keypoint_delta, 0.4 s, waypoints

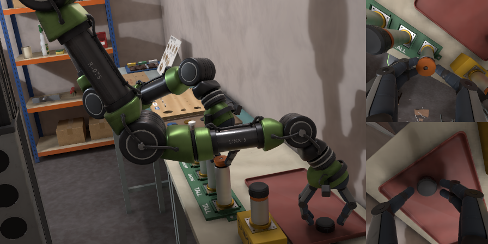R 283 567 832, -3 100 1, -96 -3 27, 51, tips 0 -34 145, 12 33 146, -12 33 146. L 55 447 966, -1 100 3, 62 3 -78, 30, tips 0 23 144, 12 -24 146, -12 -23 146. Base. Camera 1439, -3 33 94, 99 10 0

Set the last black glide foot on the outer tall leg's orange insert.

R500508500506501499497500502t500501500i500501500m500500500 L500511501491500510509501488t500478491i500520493m500520493 B500500500
